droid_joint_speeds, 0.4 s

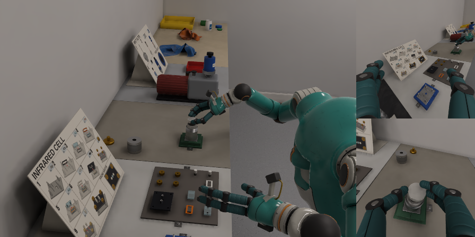R joints 16 57 28 141 41 -77 113, 488 -391 120, 83 -5 -55, 6 -98 17, 28, tips 0 -23 145, 12 16 145, -12 27 147. L joints 33 57 53 113 -69 80 -131, 460 369 313, 65 -75 -16, -75 -59 -29, 126, tips 0 75 145, 12 -74 147, -12 -74 147. Torso joints 366. Base. Camera 604 1105 869, -3 -89 -45, -100 2 3

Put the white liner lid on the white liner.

[-0.05, -0.07, -0.07, -0.01, -0.10, 0.07, -0.03, 0.90, 0.000, 0.000, 0.000, 0.000, 0.000, 0.000, 0.000, 0.000, 0.000, 0.00, 0.00, 0.00, 0.00, 0.00, 0.00, 0.00, 0.00, 0.000, 0.000, 0.000, 0.000, 0.000, 0.000, 0.000, 0.000, 0.000, 0.000, 0.000, 0.000, 0.000]
